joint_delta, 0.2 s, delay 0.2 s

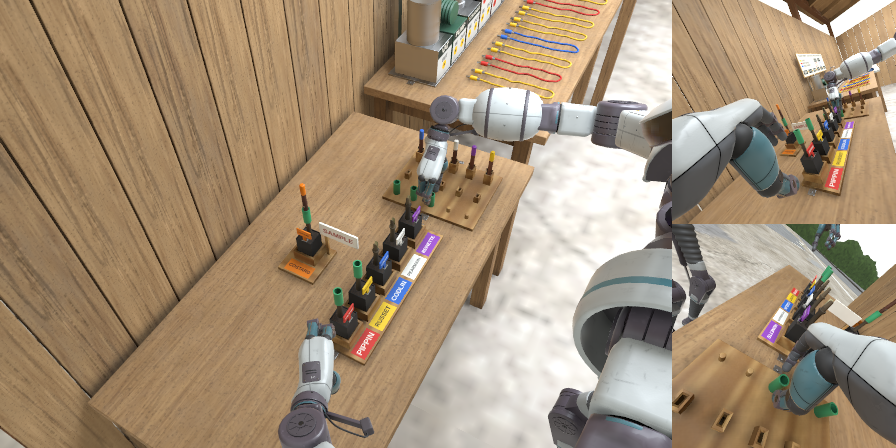R joints 54 51 -43 80 96 -79 -81, 657 -353 49, 0 0 -100, -5 100 0, 22, tips 22 29 153, 22 88 154, 9 54 93. L joints 6 84 -15 116 160 -25 -86, 540 319 215, 22 -52 -83, -59 60 -54, 68, tips 21 -14 153, 30 -102 155, 6 -102 155. Torso joints 520. Base. Camera 150 735 1242, 42 -52 -74, -82 -57 -7

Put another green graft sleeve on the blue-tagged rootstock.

R499498495492500507492481t500514500i502487500m500500500 L501500499500499500501501t500500500m500500500 B500500500
